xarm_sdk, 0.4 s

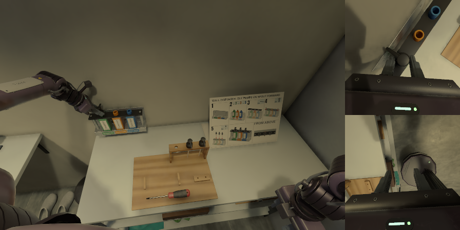R 325 -277 231, 2 -4 -100, -92 -38 0, 50. L 573 542 225, 38 -28 -88, -60 -80 0, 31. Base. Head 16 47. Camera 132 24 810, 65 19 -73, 28 -96 0
right.set_servo_cartesian([325.2, -276.7, 230.9, -179.8, -2.7, -67.6])
right.set_gripper_position(388)
left.set_servo_cartesian([572.8, 542.0, 224.6, -179.9, -28.3, -36.9])
left.set_gripper_position(241)
base.move(0.0, 0.0, 0.0)
head.move(16.0, 47.0)

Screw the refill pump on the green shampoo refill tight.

right.set_servo_cartesian([325.4, -276.9, 230.8, -179.8, -2.6, -67.6])
left.set_servo_cartesian([572.9, 541.7, 223.3, -180.1, -28.2, -36.0])
left.set_gripper_position(357)
